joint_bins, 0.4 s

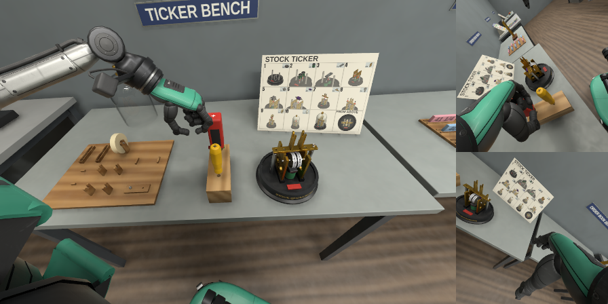R joints 27 66 21 120 83 -100 6, 417 -360 1098, 0 0 -100, 94 35 0, 96, tips 15 -12 123, 21 106 124, 4 106 125, -13 107 122, -28 104 102. L joints 89 91 -69 124 115 -67 -28, 396 256 1019, -1 -1 -100, -49 87 -1, 4, tips 18 -33 106, 18 -61 108, 7 -43 74, -10 -40 66, -21 -39 60. Torso joints 231. Base. Head 24 38. Camera 139 35 1283, 62 32 -71, 40 -92 -6

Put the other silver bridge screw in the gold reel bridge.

129 129 127 128 129 128 128 255 128 128 128 128 128 128 128 128 128 128 128 128 128 128 128 138 195 103 137 142 135 99 11 128 128 128 128 128 128 128 128 128 128 128 128 128 128 128 127 128 128 128 128 128
